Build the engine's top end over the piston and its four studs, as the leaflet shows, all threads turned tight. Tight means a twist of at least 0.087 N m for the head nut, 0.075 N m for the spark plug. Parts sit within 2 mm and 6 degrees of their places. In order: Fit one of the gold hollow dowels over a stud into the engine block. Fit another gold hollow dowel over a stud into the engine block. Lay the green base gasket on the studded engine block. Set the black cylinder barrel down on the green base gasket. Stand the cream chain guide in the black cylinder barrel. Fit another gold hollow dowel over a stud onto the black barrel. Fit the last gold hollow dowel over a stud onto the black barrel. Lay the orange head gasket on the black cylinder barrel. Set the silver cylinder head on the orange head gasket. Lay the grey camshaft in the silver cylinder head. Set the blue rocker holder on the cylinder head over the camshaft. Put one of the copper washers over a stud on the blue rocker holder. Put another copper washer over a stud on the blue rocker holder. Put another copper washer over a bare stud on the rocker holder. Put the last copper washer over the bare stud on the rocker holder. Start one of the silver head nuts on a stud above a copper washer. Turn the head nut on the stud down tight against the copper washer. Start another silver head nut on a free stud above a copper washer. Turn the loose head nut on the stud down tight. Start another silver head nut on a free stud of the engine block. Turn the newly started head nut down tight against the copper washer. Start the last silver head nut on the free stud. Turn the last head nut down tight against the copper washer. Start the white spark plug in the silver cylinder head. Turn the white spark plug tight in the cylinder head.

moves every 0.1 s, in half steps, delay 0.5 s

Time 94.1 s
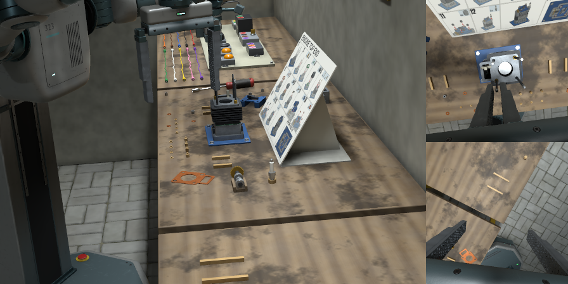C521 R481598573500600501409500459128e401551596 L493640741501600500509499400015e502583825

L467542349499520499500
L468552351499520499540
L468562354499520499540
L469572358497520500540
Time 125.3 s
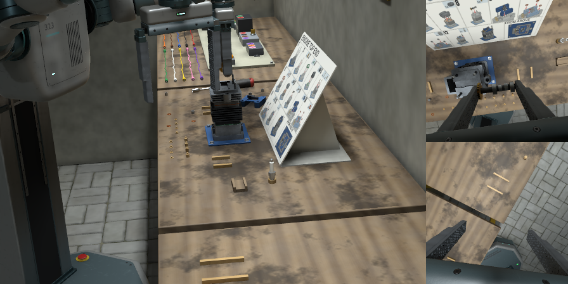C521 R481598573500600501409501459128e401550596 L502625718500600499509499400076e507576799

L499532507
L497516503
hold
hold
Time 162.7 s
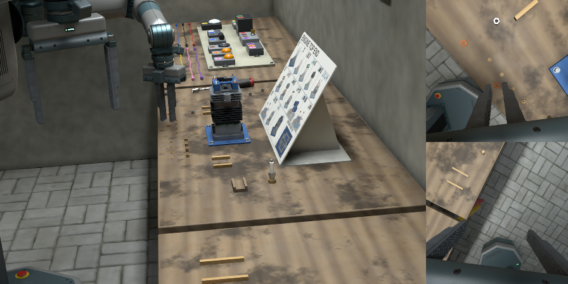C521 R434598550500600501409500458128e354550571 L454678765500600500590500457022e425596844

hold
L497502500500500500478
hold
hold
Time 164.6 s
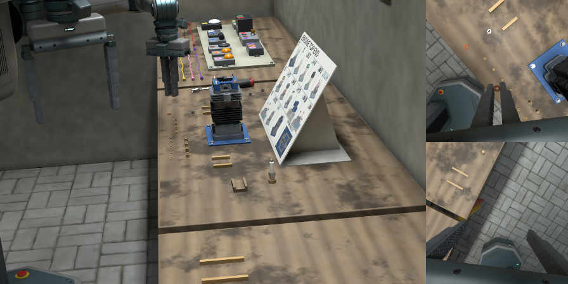C521 R434598550500600501409500458128e354550571 L460653763500600500590500457013e427591843

L632470444
L622494449
L599514460
L572526471
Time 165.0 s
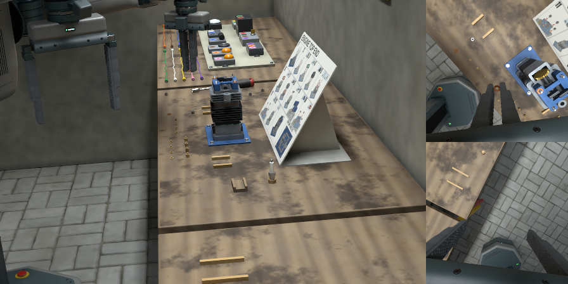C521 R434598550500600501409500458128e354550571 L477634755499600500590501457013e437585831

L545530484
L524526492
hold
hold
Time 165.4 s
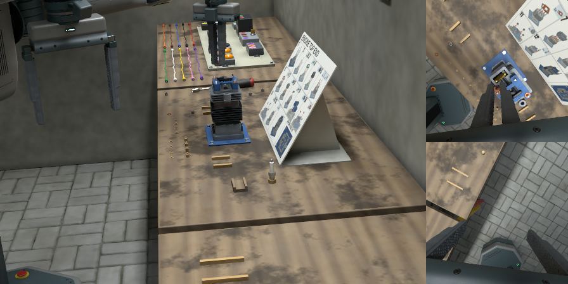C521 R434598550500600501409500458128e353550571 L499629746499600500590501457013e448581814

hold
L497500500
L497500500
hold
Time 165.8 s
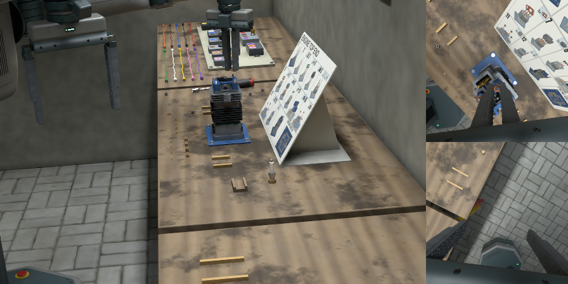C521 R434598550500600501409500458128e353550571 L506633742500600500590500457013e452582806

hold
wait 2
L497498503
hold
hold
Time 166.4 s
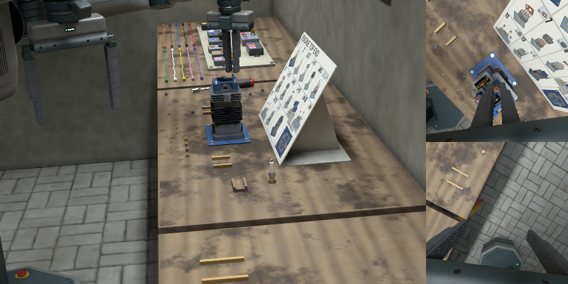C521 R434598550500600501409500458128e353550571 L507634742500600500590500457013e452582806

L497498500
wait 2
L497502500
L497506500
L497510500
L497510500
L497512500
L497512500
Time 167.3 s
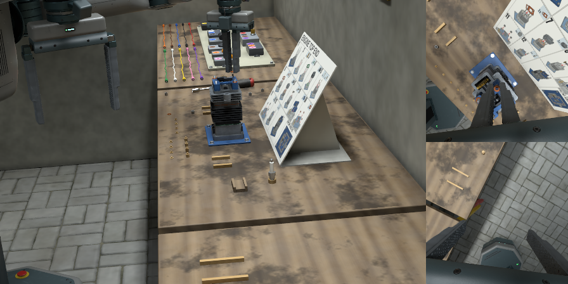C521 R434598550500600501409500458128e353550571 L506634743500600500590500457013e452583806

L497512500
L497510500
hold
hold
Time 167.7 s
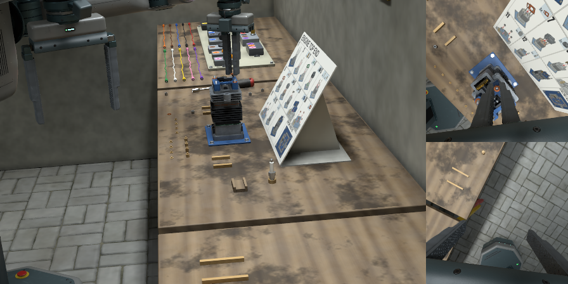C521 R434598550500600501409500458128e353550571 L506636742500600500590500457013e452583807

L499502501500500500510
L499502501500500500506
hold
hold
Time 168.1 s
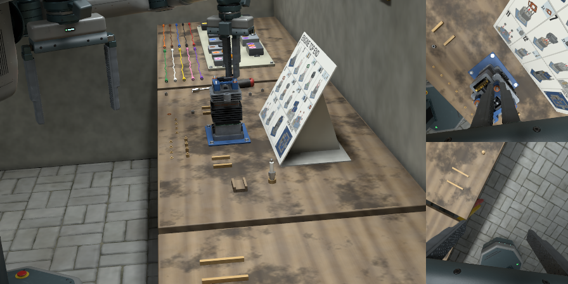C521 R434598550500600501409500458128e353550571 L506638742500600500590500457013e451584807

L497498500
L494476503
L486456512
L458448537
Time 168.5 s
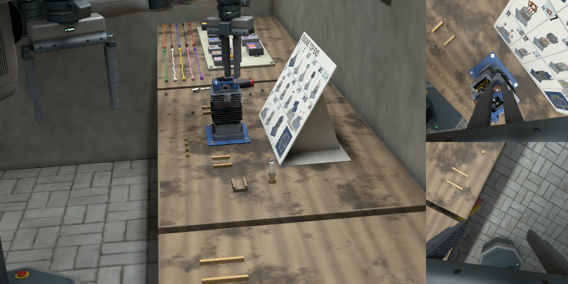C521 R434598550500600501409501458128e353550571 L506638743500600500590500457019e451584807

L427460566
L402486589
L390506600
L387526603e418516620
L387538603e411518616
L390548600e405516608
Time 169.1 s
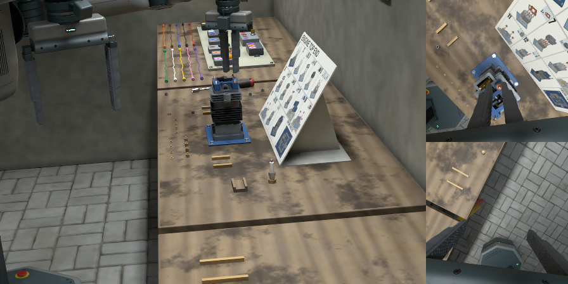C521 R434598550500600501409500458128e353550571 L504633744500600500591500458019e450583809

L390558597500500503503
L394568593
L398578588
L406590582
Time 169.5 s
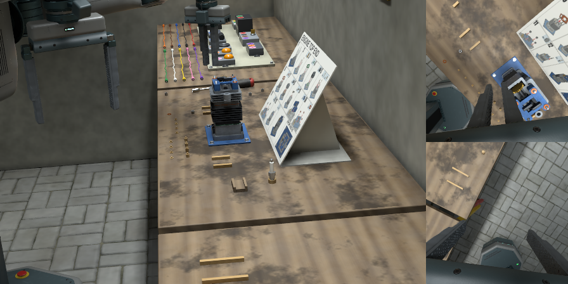C521 R434597550500600501409501458128e353550571 L488633760501600500590499457019e439584828

L416600575
L432606560
L448606545
L466592528
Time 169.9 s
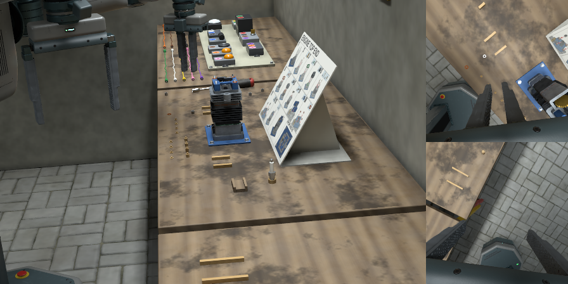C521 R434598550500600501409500458128e354550571 L471642777501600500590499457022e423587847

L478574515
L488552508
L494532503
L497516500
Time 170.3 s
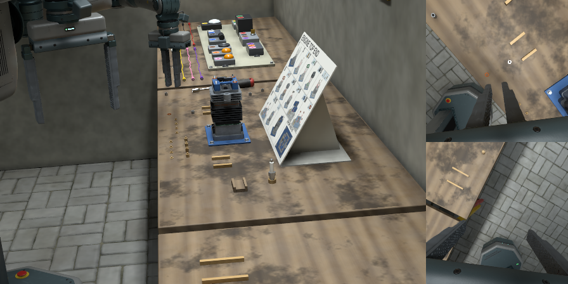C521 R434597550500600501409500458128e354550572 L457658790500600500591500458022e406589859

hold
hold
L497498500
hold
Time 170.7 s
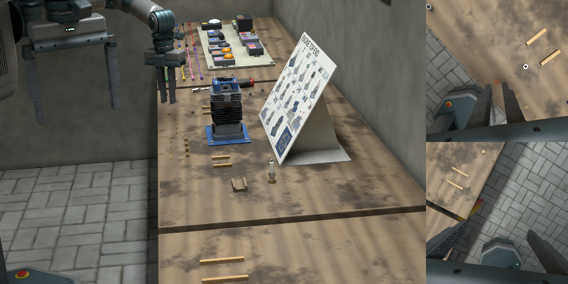C521 R434598550500600501409500458128e354550572 L452672794500600500590500457022e402589861

hold
L497514500
L499528501
L499536501
L500532500
L497522500
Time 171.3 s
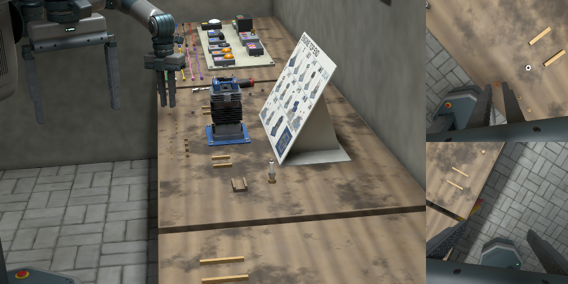C521 R434598550500600501409500458128e354550572 L452675794500600500591500457022e402590861

L497514500
hold
L499502499
hold
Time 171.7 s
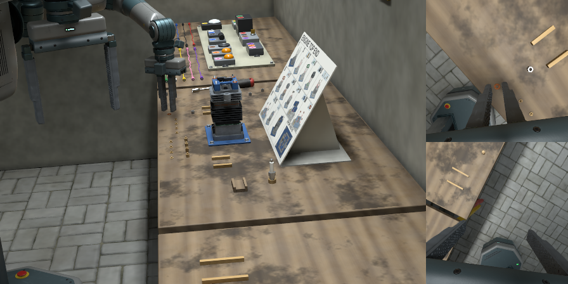C521 R434598550500600501409500458128e354550572 L452679794500600500590500457022e403590860

L499502499500500500478
hold
hold
hold
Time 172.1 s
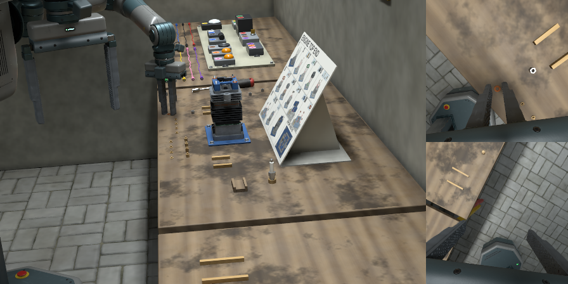C521 R434598550500600501409500458128e354550572 L452682794500600500590500457022e403590860

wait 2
L497474500
L497444500
L500404500
L500376497
L505360486
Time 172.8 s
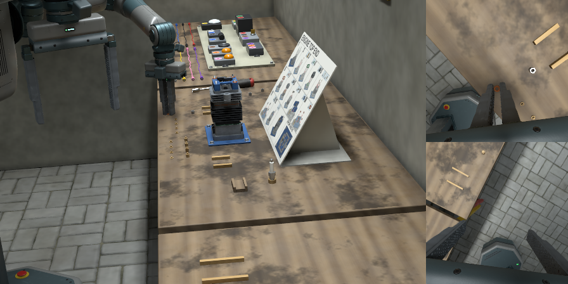C521 R434598550500600501409500458128e354550572 L452682794500600500591500457013e404591860

L514358472
L532368448
Re506502503 L547384424e598494443
L562402402e618490424
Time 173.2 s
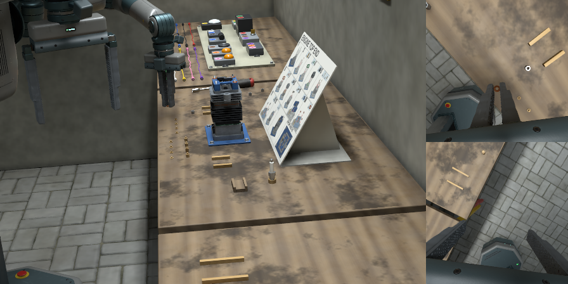C521 R434598550500600501409500458128e354550572 L453672794500600500591500458013e402589861

L568416389e626486409
L572432382e623484401
L575444379e617484393
L578454376e609482386
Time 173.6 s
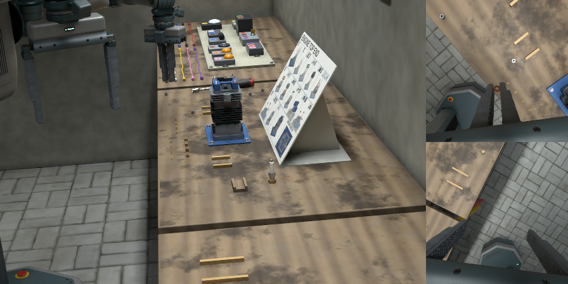C521 R434598550500600501409500458128e354550572 L456649789500600500591500458013e405588859

L579462375e601482381
L579472372
L580478373
L575490379
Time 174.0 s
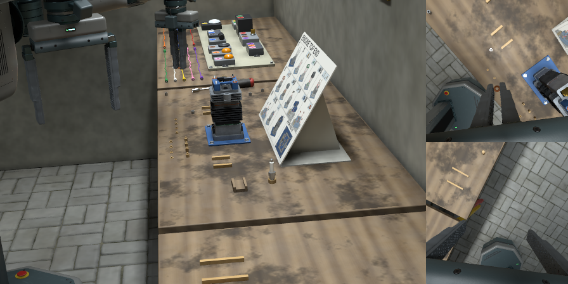C521 R434598550500600501409500458128e354550571 L467636771499600500590501457013e424586846

L567500391
L554512414
L539520436
L524522462
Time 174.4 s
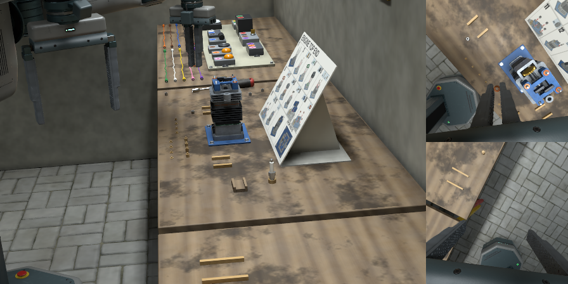C521 R434598550500600501409500458128e354550571 L479631752499600500591501458013e441583826

L512520481
hold
L500504497
hold
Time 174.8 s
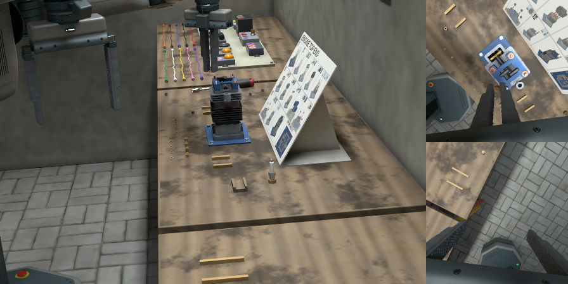C521 R434598549500600501409500458128e353550571 L492631732499600501590501457013e452582806

hold
hold
hold
L497502503
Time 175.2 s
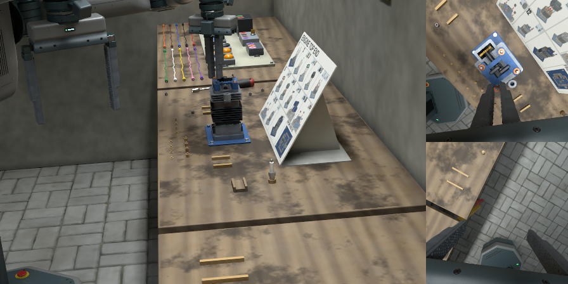C521 R434598550500600501409500458128e353550571 L494634728500600500591500458013e453583801

L497508503
L499510501
L499512501
L497512500
L497512500
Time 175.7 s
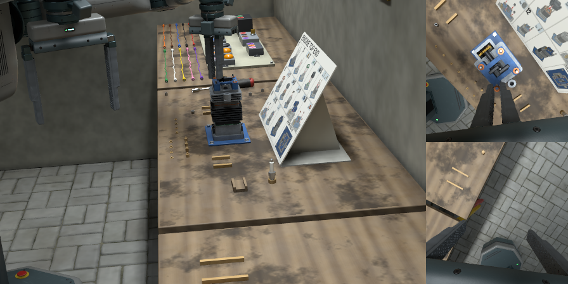C521 R434598550500600501409500458128e353550571 L494634728500600500590500457013e454583801

L497512500
L499510501
hold
hold
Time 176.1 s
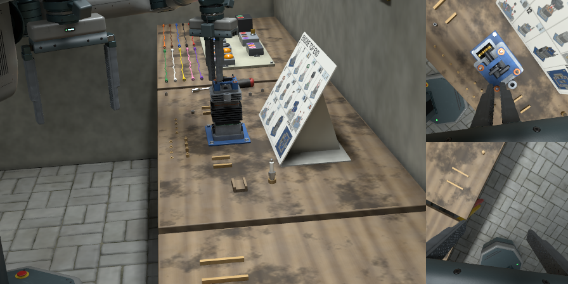C521 R434598550500600501409500458128e353550571 L494636728500600500590500457013e454584801

L499500501500500500510
L499500501500500500506
hold
hold
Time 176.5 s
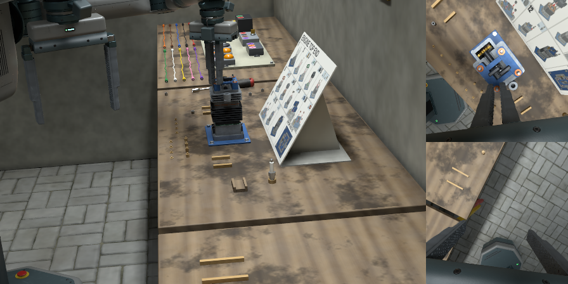C521 R434598550500600501409500458128e353550571 L494638728500600500590500457013e453585802

L497496503500498500500
L496476507500492500500
L491454519500482500500
L480440552499468499500
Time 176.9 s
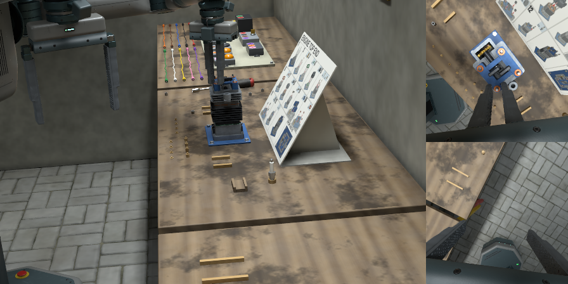C521 R434598550500600501409501458128e353550571 L494638728500600500590500457019e453585802

L466444588499458499500e468474571
L455466621500448500500
L450488635500444500500
L448514640500442500500
L450532638500442500500
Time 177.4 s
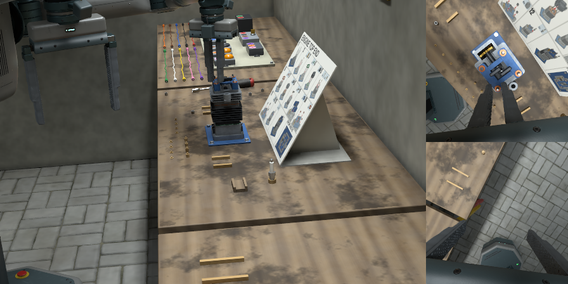C521 R434598550500600501409500458128e353550571 L494635729500600500592500461019e453584802

L451550634501442501500
L452562627500442503500
L453576620500442503500
L457588610500444500500
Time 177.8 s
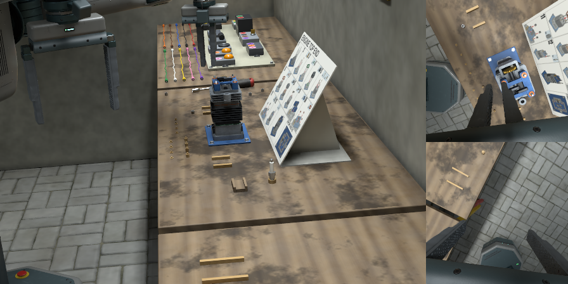C521 R434598550500600501409501458128e353550571 L488629746501600500599499487019e446581818

L461602600500444500500
L467612586500444500500
L475616566500446500500
L481612548501452501500
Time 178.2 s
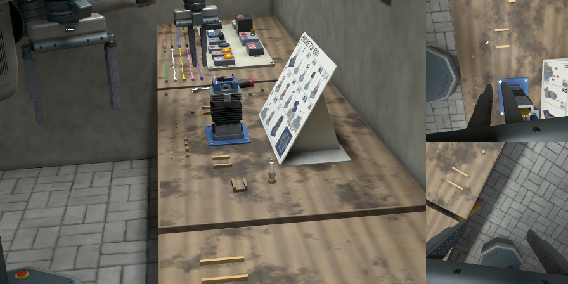C521 R434598550500600501409500458128e354550571 L482634766501600500599499517019e432585837

L487596529500460500500
L491576516500468500500
L495552509501478499500
L496532502501486499500
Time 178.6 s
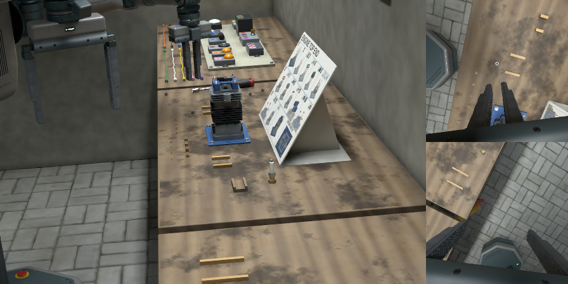C521 R434598550500600501409500458128e354550571 L475652786500600500586500552019e418589850

L497514500
hold
hold
hold
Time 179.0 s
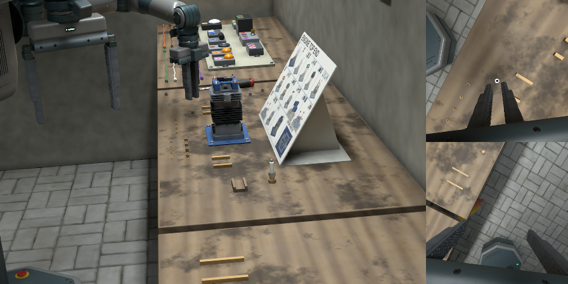C521 R434598550500600501409500458128e354550572 L473670793500600500570500572019e414592854

L499510499500494500500
L499522499500488500500
L497528500
L497526500
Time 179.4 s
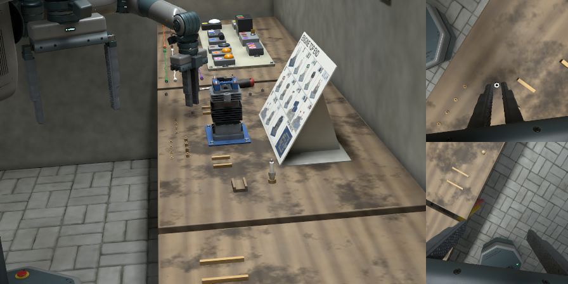C521 R434598550500600501409500458128e354550572 L472674793500600501565499576019e414593854

L497518500
L497512500
hold
hold
hold
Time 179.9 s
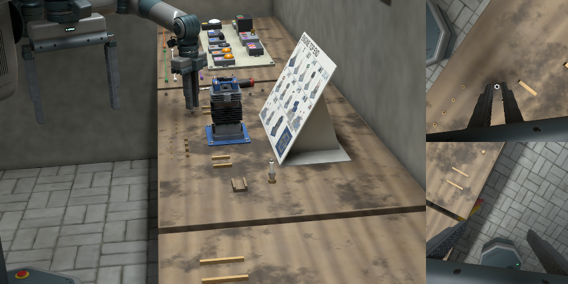C521 R434598550500600501409500458128e354550572 L472677793500600501562500579019e414593853

L499498499500500500481
hold
hold
hold
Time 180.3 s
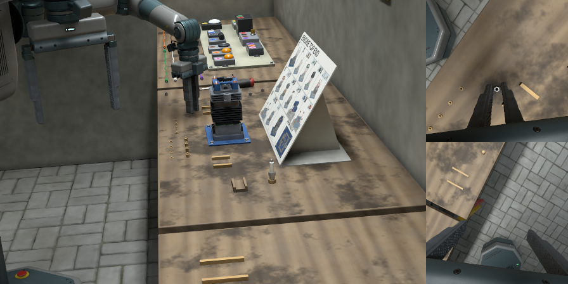C521 R434598550500600501409500458128e354550572 L472680793500600501561500579019e414594853

hold
hold
L499470499499484499500
L500440497499466499500
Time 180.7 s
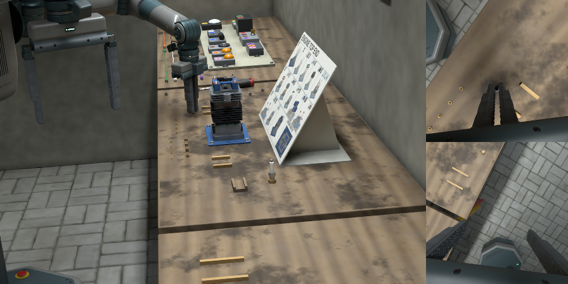C521 R434598550500600501409500458128e354550572 L472680793500600501561500579009e415594853

L504400490500440500500
L509374478500420500500e517478491
L519358461500404500500e537476477
L529354445500396500500e558476461
L539362427501392501500e574480440
L547374413500392503500e588476424
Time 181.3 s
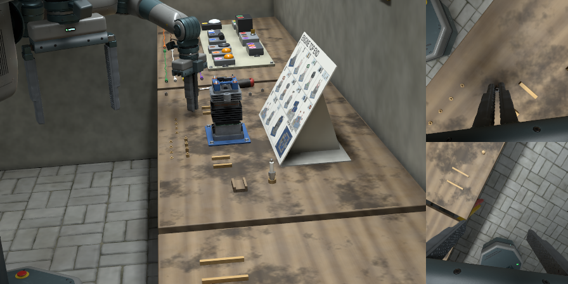C521 R434598550500600501409500458128e354550572 L472678793500600500558500582009e414593854

L556390397501392501500e600470405
L561406385500392500500
L568422375501392499500
L570436369500392500500
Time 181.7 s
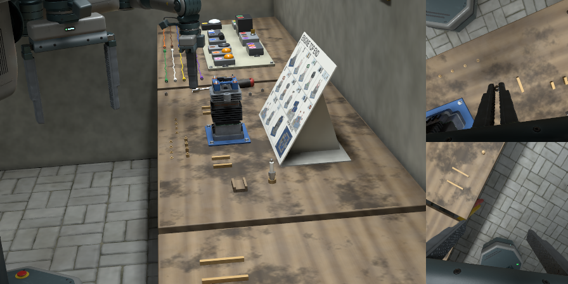C521 R434597550500600501409500458128e354550571 L475658789501600500516500599009e418589851

L574454365500392500500
L576472363500392497500
L570490369500398497500
L564504382500408497500
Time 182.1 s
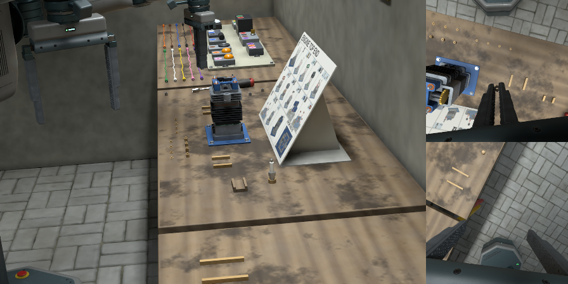C521 R434598550500600501409500458128e354550572 L484636772499600500448499585009e432585837

L551516406500426497500
L538524432500442497500
L522526458500460497500
L512522478499474499500
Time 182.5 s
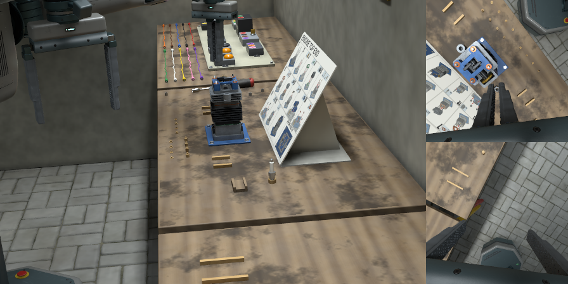C521 R434598550500600501409500458128e354550572 L497627749499600500408499539009e447580815

L504514493500486500500
hold
hold
hold
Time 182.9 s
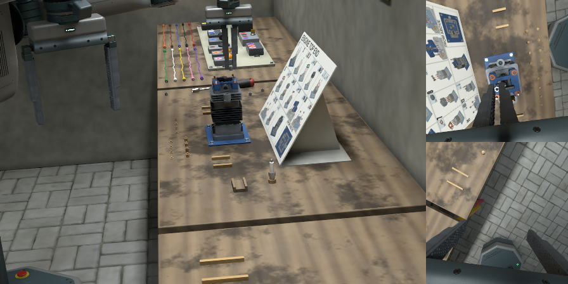C521 R434598549500600501409500458128e354550572 L506629732499600500400499493009e454580798

L499504501
L499508501499500499500
L499510501
L496510502
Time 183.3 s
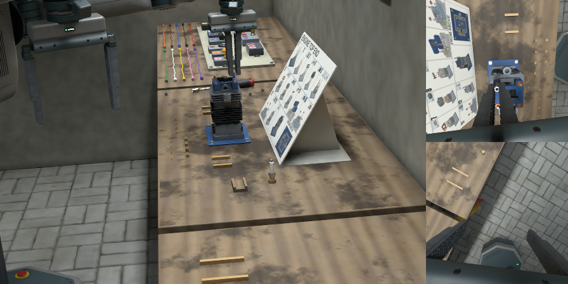C521 R434598550500600501409500458128e353550572 L508632729500600500402500482009e455581795

L496508502
L497508500
L497506500
hold
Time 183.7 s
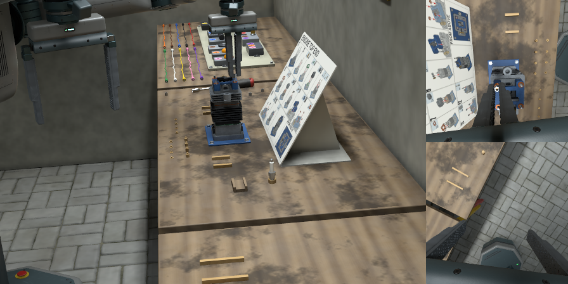C521 R434598550500600501409500458128e354550572 L508633729500600500402500481009e455581795

hold
L499502501500548500500
L497502500500596500500
L497502500500632500500
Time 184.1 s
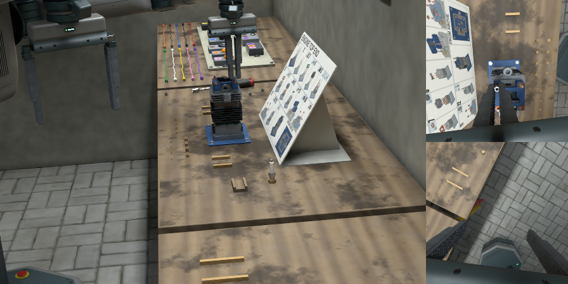C521 R434598550500600501409500458128e354550572 L508635729500600500402500481009e455582795

L497502500500644500500
L497502500500648500500e501498496
L497502500500650500500
L497502500500652500500
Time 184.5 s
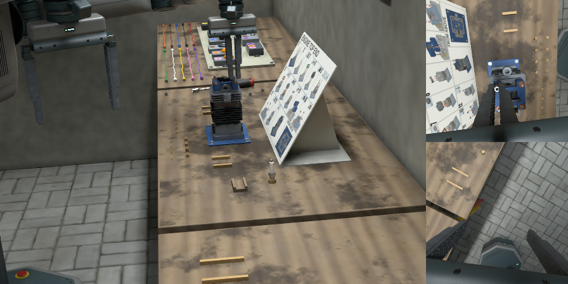C521 R434598550500600501409501458128e354550572 L508635729500600500400500493009e455582795

L497502500500650500500
L497502500500650500500
L497502500500650500500
L497500500500650500500
